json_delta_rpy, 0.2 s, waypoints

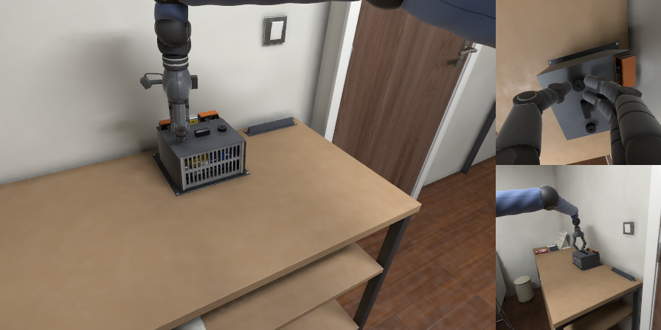R 951 11 954, 6 -1 -100, 94 -33 6, 20, tips 0 -23 177, 15 19 177, -15 20 178. Base. Camera 187 274 1388, 70 -44 -56, -51 -86 4

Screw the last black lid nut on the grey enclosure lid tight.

{"arm": {"position": {"x": -0.6, "y": -1.5, "z": 1.8}, "rotation": {"roll": -0.1, "pitch": -0.3, "yaw": 23.3}, "grip": 0.19, "thumb": {"thumb_x": 0.0, "thumb_y": -3.1, "thumb_z": 0.1}, "index": {"index_x": 0.0, "index_y": 5.4, "index_z": 0.0}, "middle": {"middle_x": 0.0, "middle_y": 5.4, "middle_z": 0.0}}, "base": {"forward": -0.1, "left": 0.0, "turn_left": 0.0}}
